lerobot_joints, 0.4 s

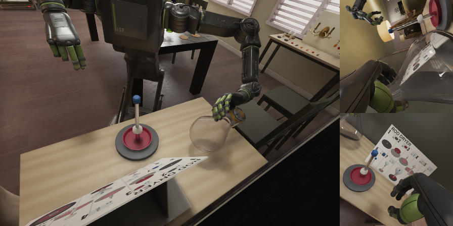R joints 102 40 -81 114 -95 71 -144, 445 -54 1088, 0 -1 -100, 74 67 -1, 19, tips 15 30 124, 24 64 125, 6 64 125, -10 40 66, -21 39 59. L joints 70 96 -102 91 31 52 -21, 463 468 986, 98 -5 -21, -1 96 -29, 48, tips 17 -14 124, 21 -79 125, 5 -76 125, -12 -75 121, -27 -72 109. Torso joints 408. Base. Camera 869 276 1379, -70 -1 -71, -15 98 13
{"right_j1.pos": 102.5, "right_j2.pos": 40.1, "right_j3.pos": -81.4, "right_j4.pos": 114.0, "right_j5.pos": -95.4, "right_j6.pos": 70.9, "right_j7.pos": -144.4, "right_grip.pos": 20, "right_thumb_x.pos": 15.2, "right_thumb_y.pos": 29.7, "right_thumb_z.pos": 124.1, "right_index_x.pos": 24.0, "right_index_y.pos": 64.1, "right_index_z.pos": 125.2, "right_middle_x.pos": 6.3, "right_middle_y.pos": 64.2, "right_middle_z.pos": 125.3, "right_ring_x.pos": -9.9, "right_ring_y.pos": 39.9, "right_ring_z.pos": 65.7, "right_little_x.pos": -21.3, "right_little_y.pos": 38.9, "right_little_z.pos": 59.4, "left_j1.pos": 70.3, "left_j2.pos": 95.8, "left_j3.pos": -102.0, "left_j4.pos": 91.0, "left_j5.pos": 30.8, "left_j6.pos": 52.1, "left_j7.pos": -21.2, "left_grip.pos": 50, "left_thumb_x.pos": 17.3, "left_thumb_y.pos": -14.4, "left_thumb_z.pos": 124.5, "left_index_x.pos": 21.3, "left_index_y.pos": -79.4, "left_index_z.pos": 125.3, "left_middle_x.pos": 4.6, "left_middle_y.pos": -76.1, "left_middle_z.pos": 125.2, "left_ring_x.pos": -11.9, "left_ring_y.pos": -75.1, "left_ring_z.pos": 121.3, "left_little_x.pos": -27.1, "left_little_y.pos": -72.3, "left_little_z.pos": 109.2, "t1.pos": 407.5, "forward.pos": 0.0, "left.pos": 0.0, "turn_left.pos": 0.0}

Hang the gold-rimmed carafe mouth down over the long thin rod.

{"right_j1.pos": 102.5, "right_j2.pos": 40.1, "right_j3.pos": -81.4, "right_j4.pos": 114.1, "right_j5.pos": -95.4, "right_j6.pos": 70.9, "right_j7.pos": -144.4, "right_grip.pos": 21, "right_thumb_x.pos": 15.4, "right_thumb_y.pos": 29.8, "right_thumb_z.pos": 124.1, "right_index_x.pos": 24.0, "right_index_y.pos": 64.1, "right_index_z.pos": 125.2, "right_middle_x.pos": 6.2, "right_middle_y.pos": 63.4, "right_middle_z.pos": 125.6, "right_ring_x.pos": -9.9, "right_ring_y.pos": 39.8, "right_ring_z.pos": 65.7, "right_little_x.pos": -20.7, "right_little_y.pos": 38.7, "right_little_z.pos": 59.2, "left_j1.pos": 70.8, "left_j2.pos": 97.4, "left_j3.pos": -93.0, "left_j4.pos": 93.3, "left_j5.pos": 23.4, "left_j6.pos": 49.1, "left_j7.pos": 7.3, "left_grip.pos": 35, "left_thumb_x.pos": 17.3, "left_thumb_y.pos": -58.5, "left_thumb_z.pos": 109.4, "left_index_x.pos": 20.8, "left_index_y.pos": -53.8, "left_index_z.pos": 119.3, "left_middle_x.pos": 4.1, "left_middle_y.pos": -60.8, "left_middle_z.pos": 120.5, "left_ring_x.pos": -11.6, "left_ring_y.pos": -69.6, "left_ring_z.pos": 120.9, "left_little_x.pos": -27.1, "left_little_y.pos": -70.5, "left_little_z.pos": 109.2, "t1.pos": 407.6, "forward.pos": 0.1, "left.pos": 0.0, "turn_left.pos": 0.0}
